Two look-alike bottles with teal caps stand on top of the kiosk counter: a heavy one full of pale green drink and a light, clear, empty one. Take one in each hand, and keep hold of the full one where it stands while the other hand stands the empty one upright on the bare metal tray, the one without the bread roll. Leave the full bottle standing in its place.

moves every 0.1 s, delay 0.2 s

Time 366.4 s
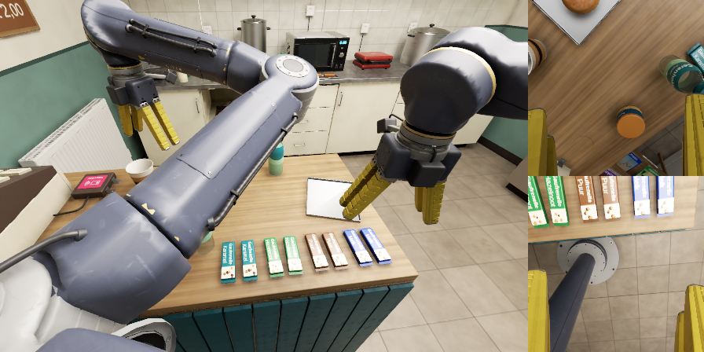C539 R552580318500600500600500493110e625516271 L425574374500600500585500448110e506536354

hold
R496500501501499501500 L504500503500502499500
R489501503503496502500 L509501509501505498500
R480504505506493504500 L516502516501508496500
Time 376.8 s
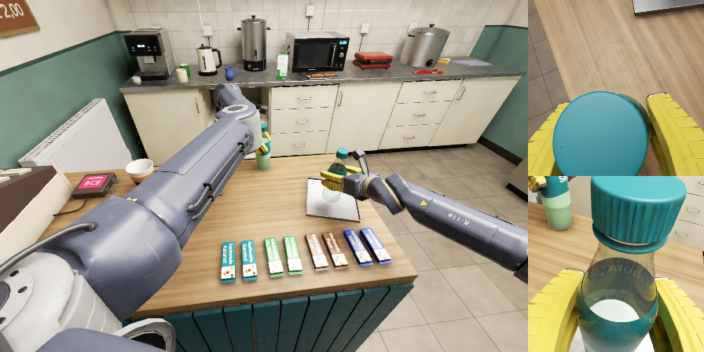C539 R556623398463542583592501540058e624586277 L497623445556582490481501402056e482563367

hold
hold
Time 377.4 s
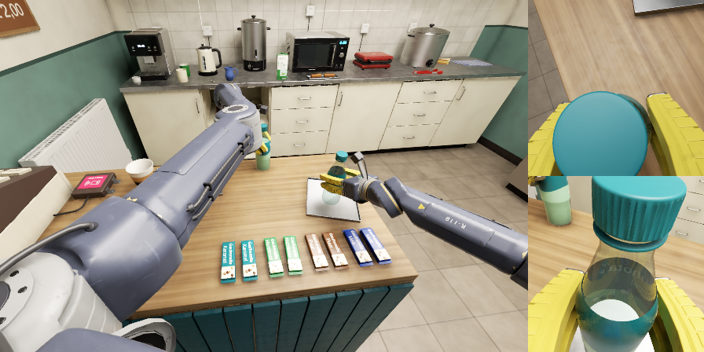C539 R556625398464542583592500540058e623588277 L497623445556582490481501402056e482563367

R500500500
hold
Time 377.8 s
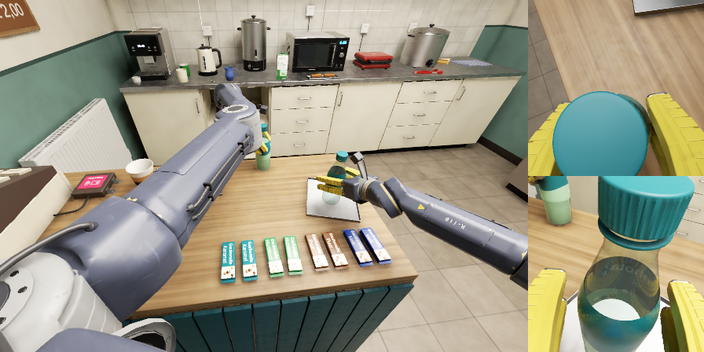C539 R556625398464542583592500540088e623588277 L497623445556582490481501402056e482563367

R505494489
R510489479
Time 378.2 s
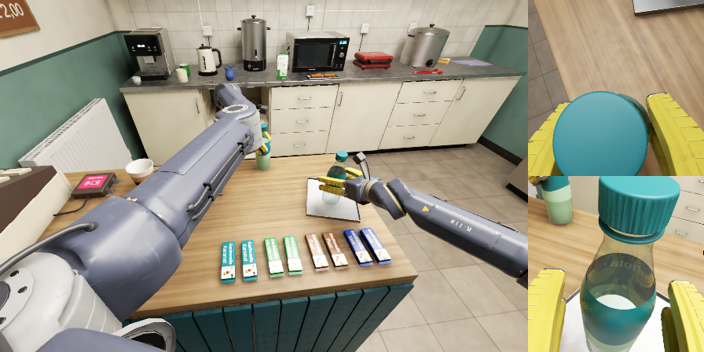C539 R557624395464542583592500540088e625588275 L497623445556582490481501402056e482563367

R516478463
R515477465 L500501500499500500531
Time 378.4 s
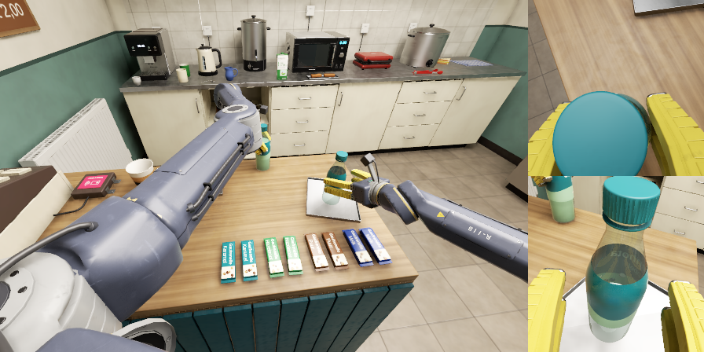C539 R560620388464542583592500540088e630587271 L497623445556582489481500402056e482563367

R515477466
R513479471 L500501500500500500500
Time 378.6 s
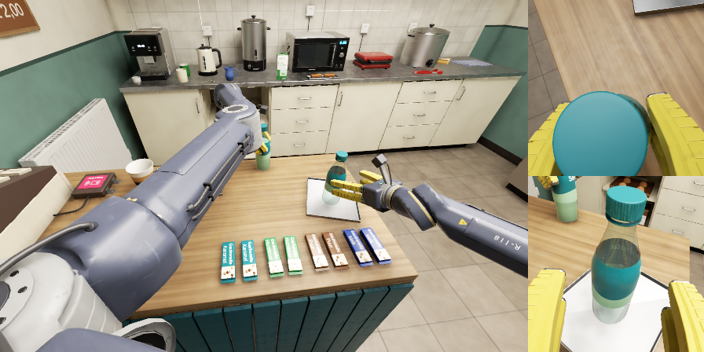C539 R563616383464542583592500540088e636585265 L497623445556582490481501402056e482563367

R510483478
R505489487
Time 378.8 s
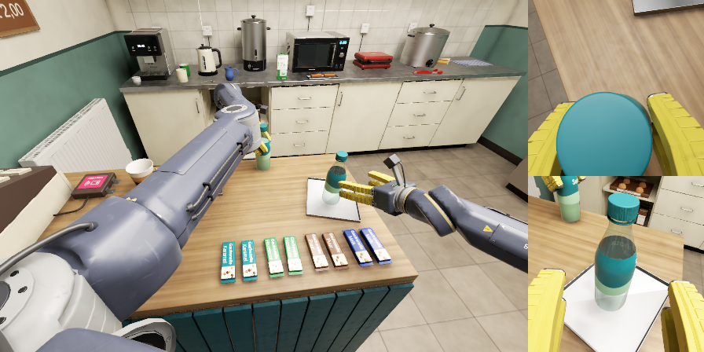C539 R567611374464542583592500540088e641582259 L497623445556582489481500402063e481564368

R502495494
R500499499 L497495501
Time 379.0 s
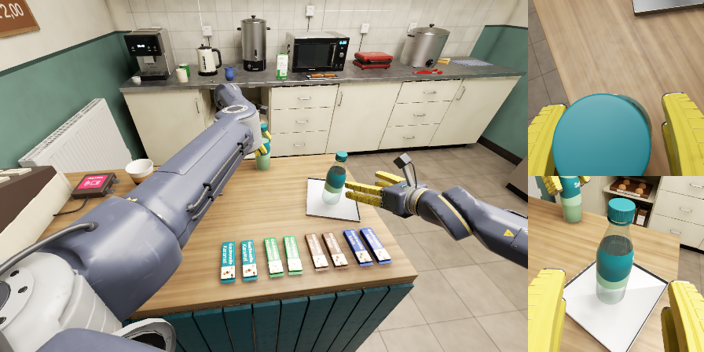C539 R568608371464542583592500540088e644579255 L497623445556582489481500402082e482564367

L491486502
L482473503
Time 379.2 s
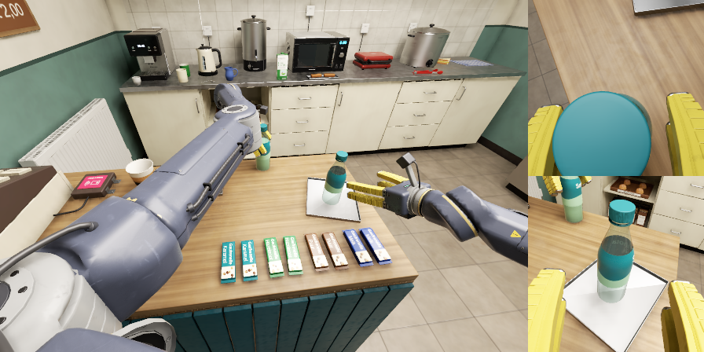C539 R569607369464542583592500540088e645578253 L497623445556582489481500402088e482564367

L474461505
L471454505
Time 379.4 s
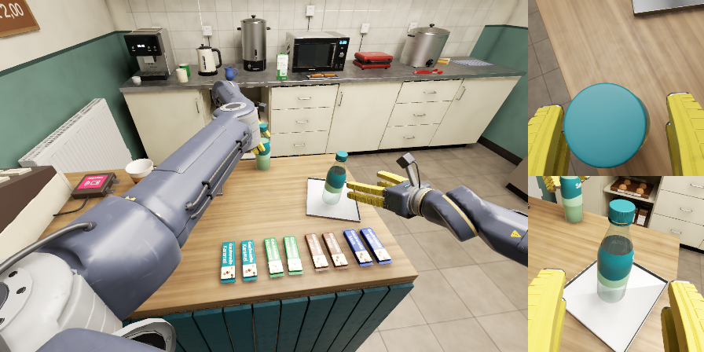C539 R569607369464542583592500540088e645578253 L496620445556582489481500402088e481562368

L472454505
L478460504
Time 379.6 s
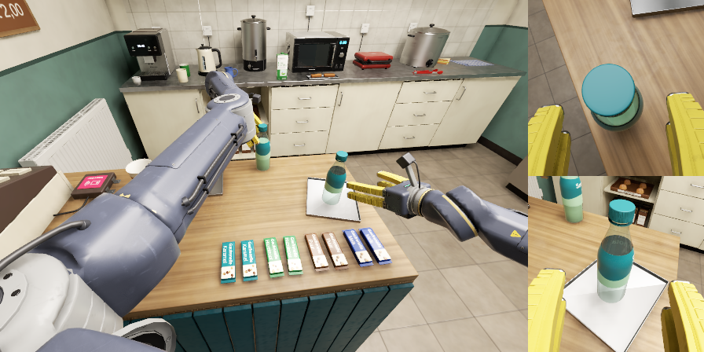C539 R569607369464542583592500540088e645578253 L489610446556582489481500402088e478558369

L484469503
L491480502
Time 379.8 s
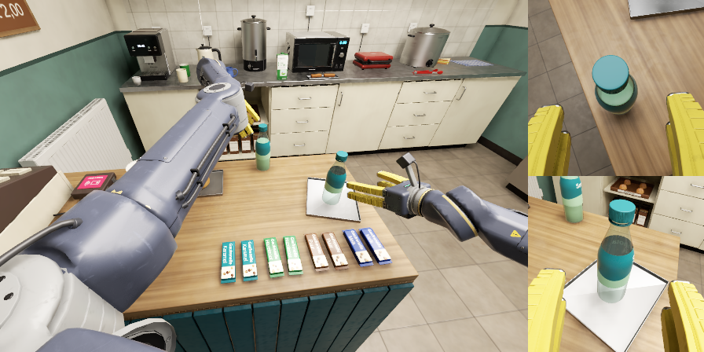C539 R569607369464542583592500540088e645578253 L485603447556582489481500402088e473552370

L496491501
hold
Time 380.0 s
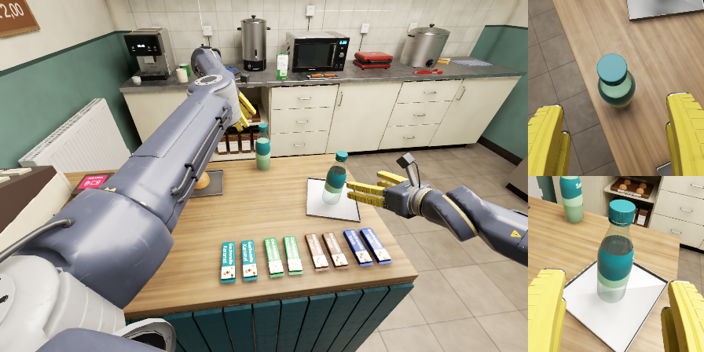C539 R569607369464542583592500540088e645578253 L481596448556582489481500402088e470548370

hold
hold
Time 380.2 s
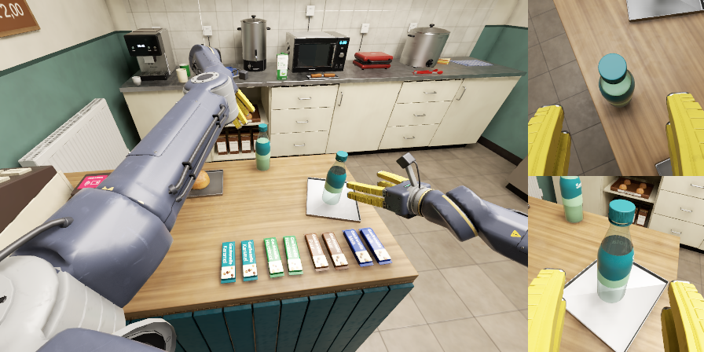C539 R569607369464542583592500540088e645578253 L480594448556582489481500402088e468547371

hold
hold
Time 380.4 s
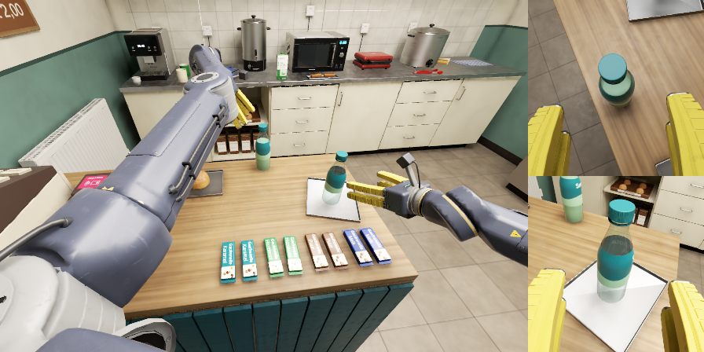C539 R569607369464542583592500540088e645578253 L480594448556582489481500402088e468547371

hold
hold
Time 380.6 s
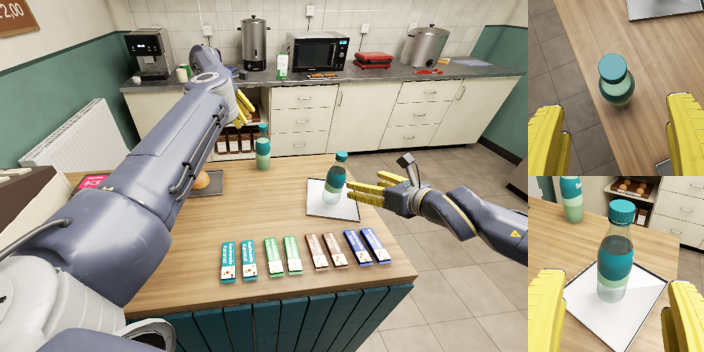C539 R569607369464542583592500540088e645578253 L480594448556582489481500402088e468547371

hold
hold
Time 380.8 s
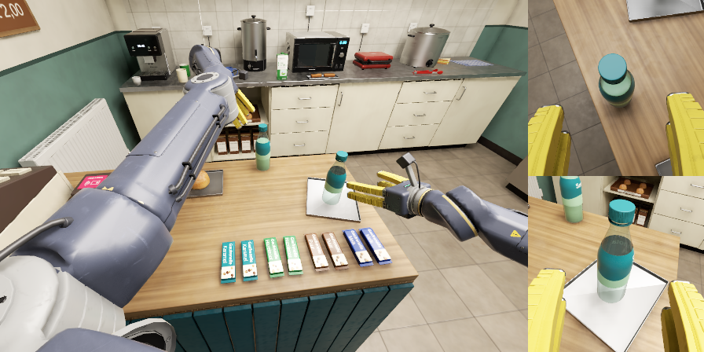C539 R569607369464542583592500540088e645578253 L480594448556582489481500402088e468547371

hold
hold
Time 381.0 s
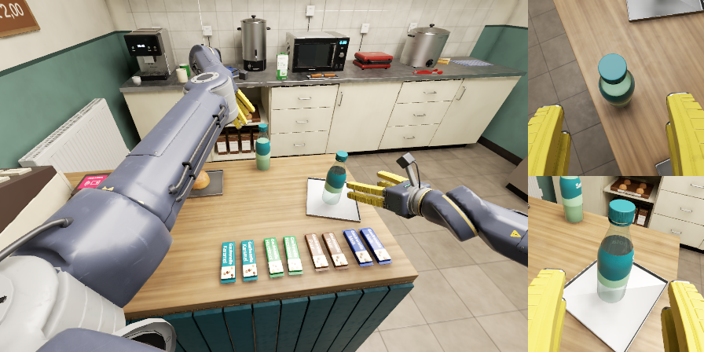C539 R569607369464542583592500540088e645578253 L480594448556582489481500402088e468547371

hold
hold
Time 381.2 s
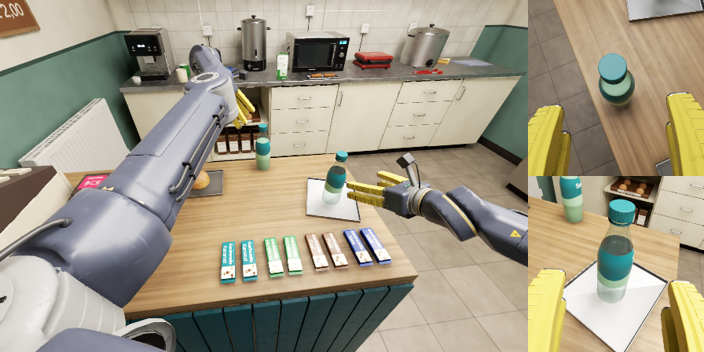C539 R569607369464542583592500540088e645578253 L480594448556582489481500402088e468547371

hold
hold
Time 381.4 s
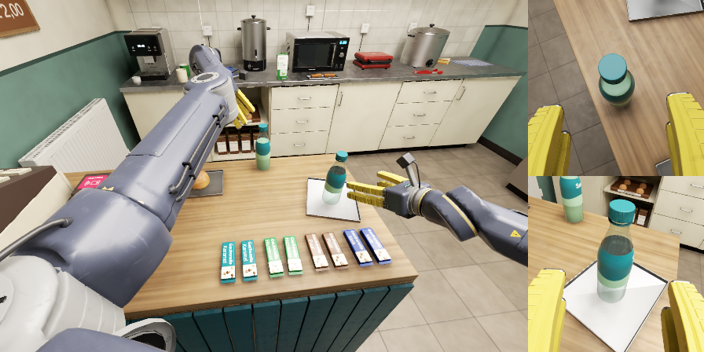C539 R569607369464542583592500540088e645578253 L480594448556582489481500402088e468547371

done
